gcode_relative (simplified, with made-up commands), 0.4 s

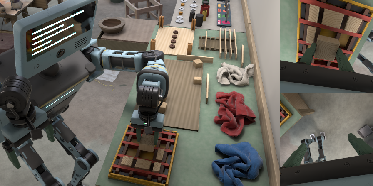R 414 -278 272, 0 0 -100, 0 -100 0, 110. L 566 73 107, 0 0 -100, -92 -40 0, 52. Base. Camera 999 -546 930, -47 63 -62, 80 60 -1

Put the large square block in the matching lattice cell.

T2 G91 G1 X2.3 Y-7.1 Z-15.5 A0.1 B0.2 C-0.3 S42.5
